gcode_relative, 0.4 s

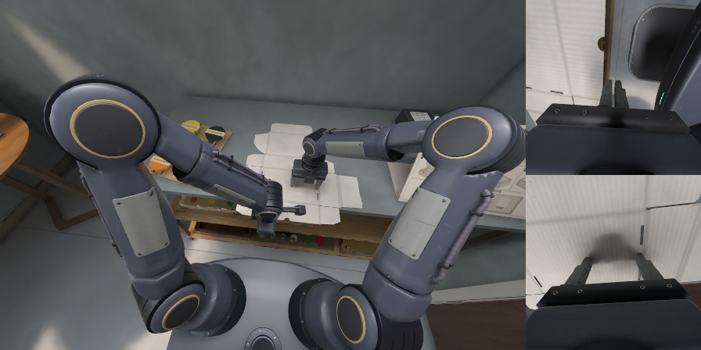R 457 -101 15, 0 0 -100, -1 -100 0, 82. L 287 23 22, 14 0 -99, -99 0 -14, 4. Base. Head 7 54. Camera 42 8 636, 58 7 -81, 12 -99 0

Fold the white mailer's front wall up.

T2 G91 G1 X2.0 Y-0.1 Z-0.2 A0.0 B0.0 C0.0 S7.2
